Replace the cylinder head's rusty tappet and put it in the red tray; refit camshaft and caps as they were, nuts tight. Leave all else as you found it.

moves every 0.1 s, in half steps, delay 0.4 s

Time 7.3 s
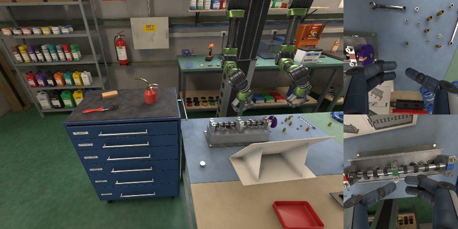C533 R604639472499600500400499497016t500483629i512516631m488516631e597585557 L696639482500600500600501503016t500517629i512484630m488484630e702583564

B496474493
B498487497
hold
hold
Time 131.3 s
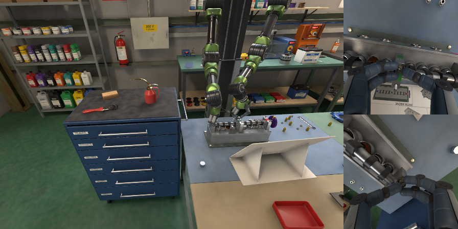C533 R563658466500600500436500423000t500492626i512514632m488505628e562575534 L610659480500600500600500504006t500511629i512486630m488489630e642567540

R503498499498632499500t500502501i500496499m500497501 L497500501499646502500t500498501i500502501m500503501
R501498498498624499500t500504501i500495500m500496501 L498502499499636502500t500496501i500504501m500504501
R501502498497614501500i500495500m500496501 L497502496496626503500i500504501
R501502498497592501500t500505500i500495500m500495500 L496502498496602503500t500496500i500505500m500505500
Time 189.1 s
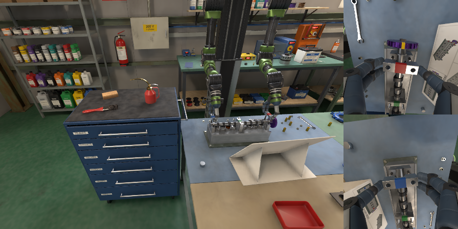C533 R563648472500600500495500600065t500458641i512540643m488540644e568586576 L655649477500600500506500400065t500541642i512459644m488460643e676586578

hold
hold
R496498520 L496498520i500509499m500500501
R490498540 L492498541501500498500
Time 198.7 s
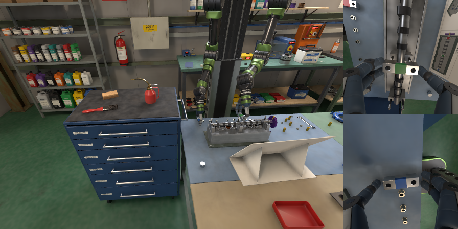C533 R551694525501600503496497600086t500448646i512551647m488550647e579583601 L609649474500600500505500400065t500541640i512459644m488459642e659581560

L497498519
Rt500501499 L492498541501500498500
L484498576
L480500601500500496500
Rt500499500 L477502615501500494500
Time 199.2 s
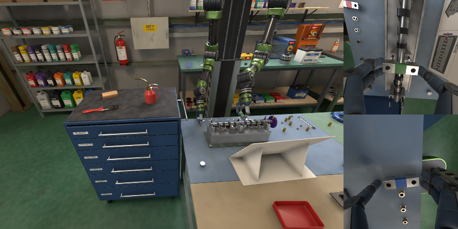C533 R551694525501600503496497600086t500448646i512551647m488550647e579583601 L609647474500600500505500400065t500541640i512459644m488459642e659581560

L475510618501498494500
L478528613503498495500
L481548603
L484572589
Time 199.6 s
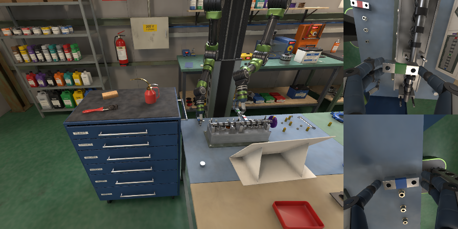C533 R551694525501600503496497600085t500449645i512551647m488550647e579583601 L606647486502600500505500400065t500541640i512459644m488459642e662583566

L487588575501500498500
L490602565
L491604559501500498500
L489604558
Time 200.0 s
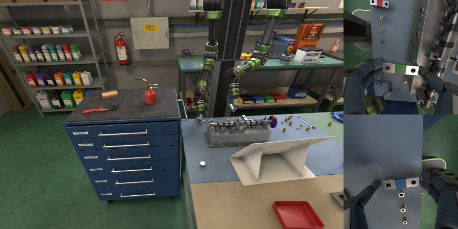C533 R551694525501600503496497600086t500448645i512551647m488550647e579583601 L603651503505600501506500400065t500541640i512459644m488459642e665585575

L490604556
L491604554500500500500
L493598551
L496576537
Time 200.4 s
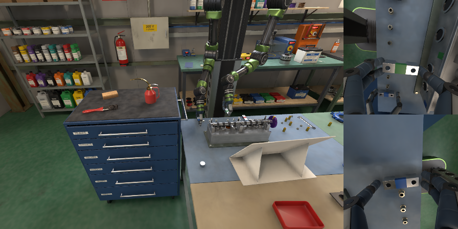C533 R551694525501600503496497600086t500448645i512551647m488550647e579583601 L600670516506600501506501400065t500541640i512459644m488459642e665585577

L499550520
L501530507
L501518503t500494499i500504499m500505499
Lt500498500i500501500m500502500
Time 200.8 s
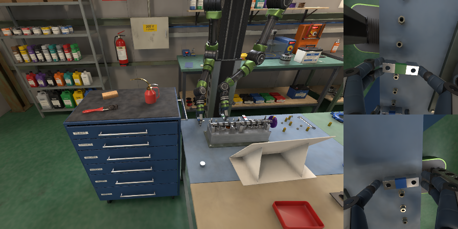C533 R551694525501600503496497600086t500448645i512551647m488550647e579583601 L599688525507600501506501400065t500541640i512459644m488459642e658584575

Lt500501501i500499501m500499501
Lt500502504i500498503m500498504
Lt500503505i500497503m500497505
Lt500504504i500496502m500496504
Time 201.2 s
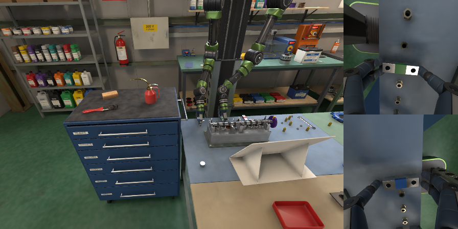C533 R551694525501600503496497600086t500448645i512551647m488550647e579583601 L598694527506600501506501400066t500541640i512458644m488459642e653582573

Lt500508502i500493500m500492502
Lt500508501m500491501
L502502501501500498500t500508500m500491500
Lt500506500m500493500
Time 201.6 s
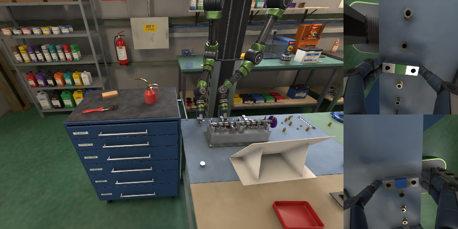C533 R551694525501600503496497600086t500448645i512551647m488550647e579583601 L598694527506600501506501400071t500544644i512456646m488456645e653582573

Lm500499500
Lm500502500
hold
Lt500500499
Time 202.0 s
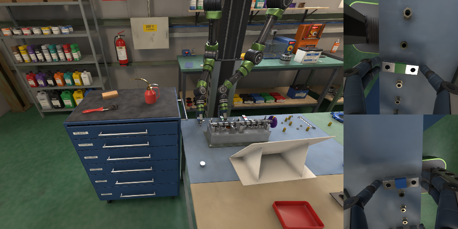C533 R551694525501600503496497600086t500448645i512551647m488550647e579583601 L598694527507600502506501400086t500552646i512449646m488448647e653582573

hold
Lt500499500
hold
Lt500498500
R502494501 L504496502t500498500
R502486501 L504486502
R502472501 L502470501
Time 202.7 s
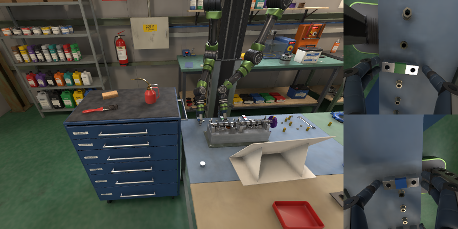C533 R551694525501600503496497600086t500448645i512551647m488550647e579583601 L598694527507600502506501400089t500554645i512449646m488449647e652582572

R501456503 L500452500
R506440494t500509498i500492499m500492498 L510434490499500502500t500491499i500509498m500508499
R512426477500498500500t500513493i500488494m500488493 L525414470t500487493i500513493m500512494
R519414460500496500500t500514490i500488491m500487490 L539402453498500504500t500487491i500513491m500512492
R522408446500492500500t500514486i500486485m500487486 L546396440t500486486i500513486m500514485
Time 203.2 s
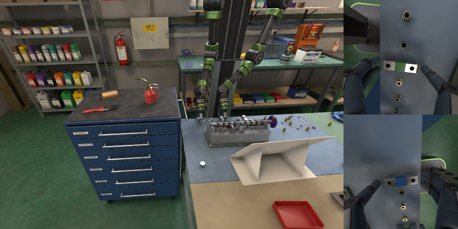C533 R551691524501600503496497600086t500448645i512551647m488550647e579583602 L598691527507600502506501400087t500553645i512449646m488449647e654582573

R525404441498492499500t500505496i500498498m500499499 L547396437t500494496i500501500m500503499
R524404438497492501500t500503499i500498500m500498500 L548396435499500502500t500496499i500502499m500502499
R527406437498492499500t500503497i500497496m500497496 L553402431498502504500t500497496i500503496m500503495
R529410434498492499500t500502498i500497497m500497497 L560412426t500498495i500503493m500503493
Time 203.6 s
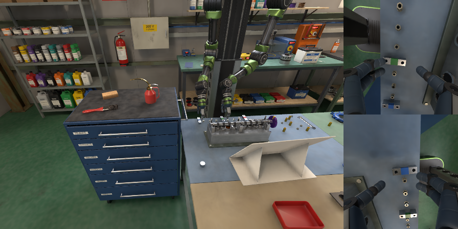C533 R553678520501600503494497600059t500461638i512538640m488537639e579581607 L602676521505600501506501400060t500539638i512463639m488461641e665585578

R535422426498490499500t500503498i500497498m500497498 L570432417498500504500t500498495i500502495m500502494
R541440415498490499500t500499499i500501499m500502499 L580456411t500502500i500498500m500498500
R548464406500490500500t500500499i500500499m500500499 L586480408499500502500t500497499i500503499m500503499
R552484399500492500500t500500498i500499497m500500497 L590494405499500502500t500498499i500500499m500501500
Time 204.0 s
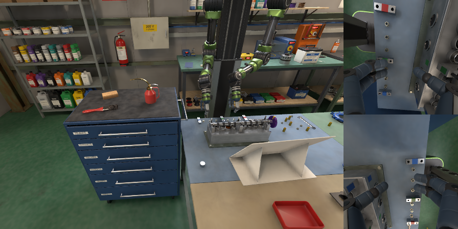C533 R557662509500600502489498599047t500468632i512532635m488532634e575582607 L611659510504600501506501400047t500532633i512468634m488468634e672586581

R555498398497492501500t500500499i500501500m500501500 L591502406t500495498i500502499m500502499
R555502398497492501500t500502499i500499500m500499500 L591504406496500503500t500501500
R550504411498492499500i500501500m500501500 L579504420
R541502429498494499500t500504498i500499499m500498499 L557508444
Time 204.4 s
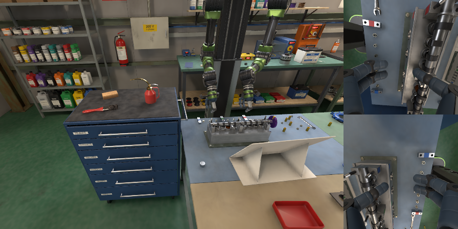C533 R564652494500600501484499599047t500468631i512532633m488532633e570584598 L624652494502600501506501400046t500531630i512469631m488469631e674586580

R526502455498496499500t500501500i500501500m500501500 L532508470t500501500
R514500478t500502499i500499499m500499499 L515506490
Rt500498501i500499499m500499499
hold
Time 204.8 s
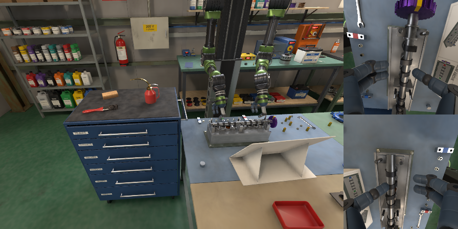C533 R573653477500600501479499598045t500470630i512532632m488532632e568586581 L639653478500600500505500400044t500531629i512470631m488470631e673586575

Ri500499499
hold
hold
R500508500 L500508500
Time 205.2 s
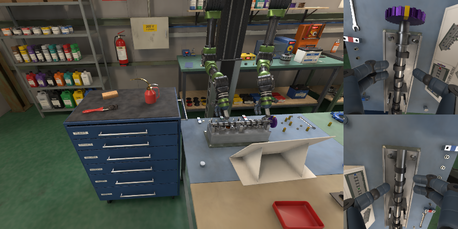C533 R575653472500600500478500598043t500471629i512531631m488531631e568586575 L642654476500600500505500400044t500531629i512470631m488470631e673585573

R499518502 L499518502
R501534503 L499534502
R501544503 L501546503
R501548503 L501548503
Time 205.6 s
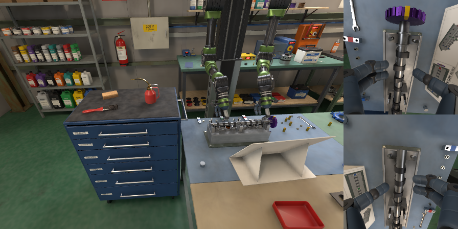C533 R575653472500600500478500598044t500469630i512530631m488531631e568586575 L642654476500600500505500400044t500531629i512470631m488470631e673585573

R500544500 L501544503
R500536500 L501536503
R501530503 L501530503
R501522503 L501522503
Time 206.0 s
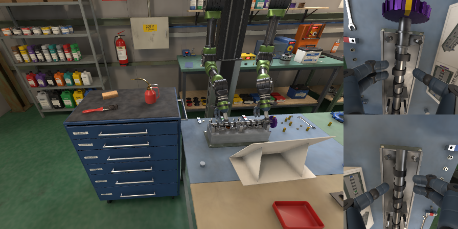C533 R575658473500600500478499597044t500469630i512530631m488531631e568586574 L641659476500600500505500400044t500531629i512470631m488470631e672585572

R501516503 L499516502
L500508500
hold
hold
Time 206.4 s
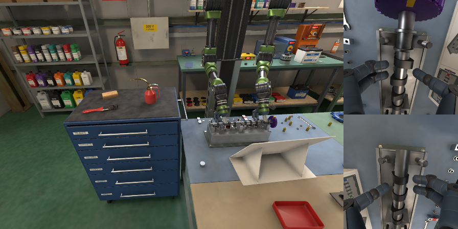C533 R575665472500600501478499598044t500469630i512530631m488531631e568586573 L642666476500600500505500400044t500531629i512470631m488470631e672585570

Rt500504500i500496500m500496500 Lt500496500i500504500m500504500
Rt500512500i500488500m500488500 Lt500488500i500512500m500512500
Rt500512500i500488500m500488500 Li500512500m500512500
Rt500511500i500489500m500488500 Lt500488500i500512500m500512500
Rt500505497i500496498m500497498 Lt500495497i500504498m500504498
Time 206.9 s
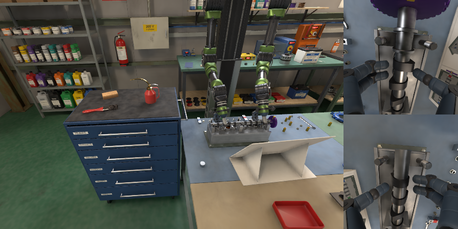C533 R575668472500600500478500597044t500469630i512530631m488531631e568586572 L641668475500600500505500400044t500531629i512470631m488470631e671585569

Rt500514490i500489494m500492495 Lt500488491i500509494m500509494
Rt500521482i500483489m500488491 Lt500481484i500516490m500516490
Rt500520484 Lt500480484i500517490m500517490
Rt500520485i500481489m500489494 Lt500480486i500519490m500519490
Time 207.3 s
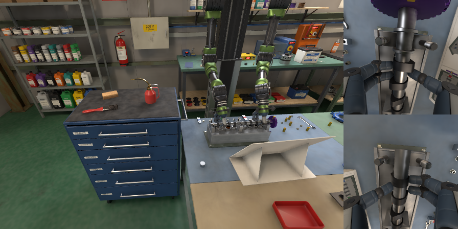C533 R575668472500600500478500598024t500479630i512522632m488519631e568586572 L641668476500600500505500400023t500520629i512480631m488480631e671585569

R500490504t500518487 L501488503t500481488
R500486504 L501484503m500520490
R500476504 L501474503
R500466504 L501462503
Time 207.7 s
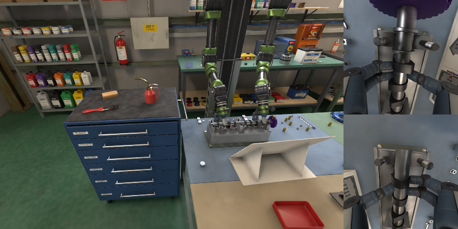C533 R575668472500600501478499598019t500482627i512522630m488516627e568586572 L641669475501600500506500400019t500517626i512481630m488481630e671585569

R501452503 L501448503
R501440503 L501432503
R500434500 L501428503
R499436502 L501428503
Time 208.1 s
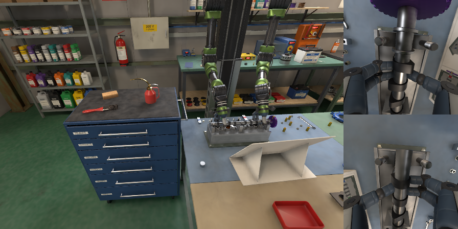C533 R575667472500600501478499598019t500483626i512522630m488516628e568586573 L641668476500600500506500400019t500517626i512481630m488481631e672585570

R501446503 L502442501
R500460504t500518489i500480489m500488494 L502456501502502501500
R501474503 L501472503
Lt500481488i500519488m500520487
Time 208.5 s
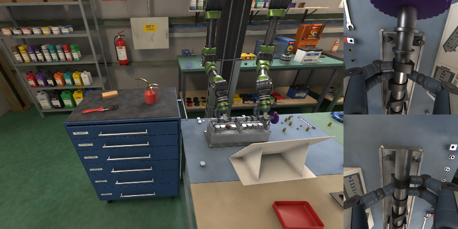C533 R575658472500600500478500598019t500483626i512522630m488516628e568586575 L641659476500600499506499400019t500517626i512481630m488481631e673585572

hold
hold
R495496518 L496492516
R490496536 L490492536
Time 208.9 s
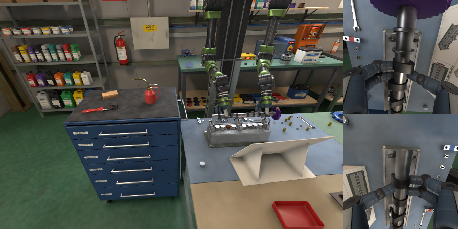C533 R575651472500600500478500598019t500482627i512522630m488516628e568586576 L642652476500600500505500400019t500517626i512481630m488481631e673585573

R483498566 L484494564499500502500
R477496585 L478494588
R473498601 L476494600
R472498603t500518489i500480488 L473496606
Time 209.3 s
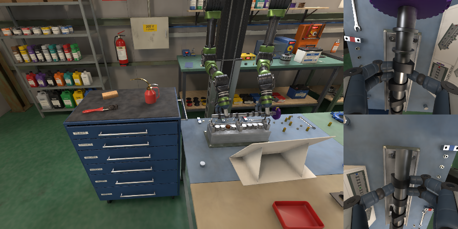C533 R575651472500600500478500598019t500482627i512522630m488516628e568586576 L641652476500600500505500400019t500517627i512481630m488481631e673585573

R473508601499498502500 L473506601
R475522593 L476520596
R478548579500498500500 L480542580
R482570563499498497500 L484560564501500498500t500481489
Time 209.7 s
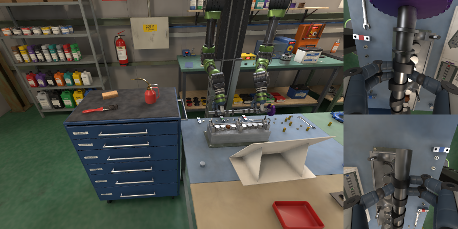C533 R571651485500600500478500598019t500482627i512522630m488516628e568586589 L638652488500600500505500400019t500517627i512482630m488481631e677586583

R489590542500498496500 L489576542502500496500
R494600524500498496500 L494586524503500495500
R497604510500498496500 L497590510500500496500
R500604504500498496500 L500592504500500496500
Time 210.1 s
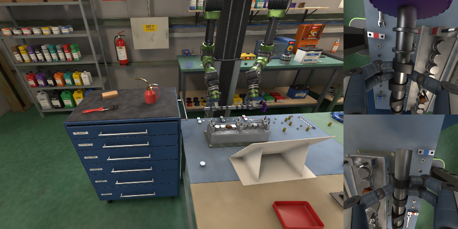C533 R567655501500600500478500598019t500482627i512522630m488516628e570583603 L633656505500600499505499400019t500517627i512482630m488481630e683586592

R502604501498498495500 L501592503500500496500
R501600503 L501588503
R501582503 L501570503499500497500
R501558503498500499500 L501548503
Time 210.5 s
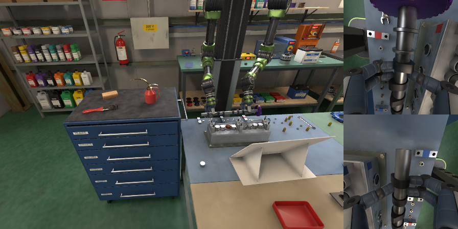C533 R566672507503600501478500598019t500482627i512521630m488515627e571583602 L632671510502600500506500400019t500517627i512482630m488481631e682586590

R501536503 L501530503
R501522503 L501518503t500482489m500519488
R501512503500498500500 L501510503
R502508501 L501504503
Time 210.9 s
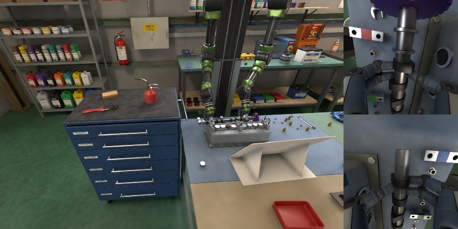C533 R566691506505600501478501597019t500482627i512521630m488515627e570585593 L632688510505600500506500400019t500517628i512482630m488481631e676586583

hold
Rt500518489i500480487
hold
hold
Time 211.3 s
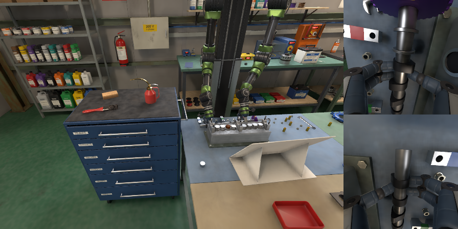C533 R566696506505600500478501598019t500482627i512521630m488515627e570586589 L632693510505600500506499400019t500517628i512482630m488481631e674586580

R501496503 L501490503
hold
hold
L500492500
R501494503500500500500 L501490503
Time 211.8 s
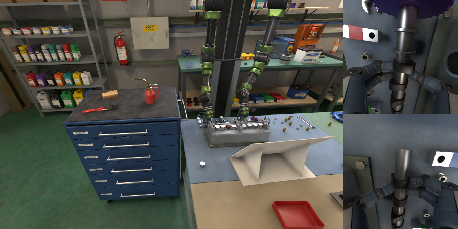C533 R566697507506600501478501598019t500482627i512521629m488515627e570586589 L632694510505600500506499400019t500518628i512482630m488482630e673586580

hold
hold
hold
hold
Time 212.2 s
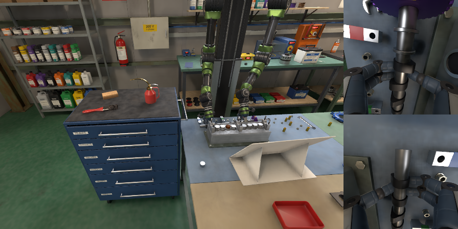C533 R566697507506600501478501598019t500482628i512521629m488515627e570586589 L632693510505600500506500400019t500518628i512482630m488482630e674586580

R499500502t500510495i500489495m500494498 L499500502t500490495i500509496m500510495
Rt500500499i500499500m500499500 Lt500500499i500501500m500501500
Rt500499500i500501500m500501500 Lt500501500i500499500m500499500
Rt500498500i500502500m500503500 Lt500503500i500498500m500498500
R502500501t500497500i500503500m500504500 L502500501t500503499i500497499m500497499
Rt500492500i500508500m500510501 Lt500508500i500492499m500492499
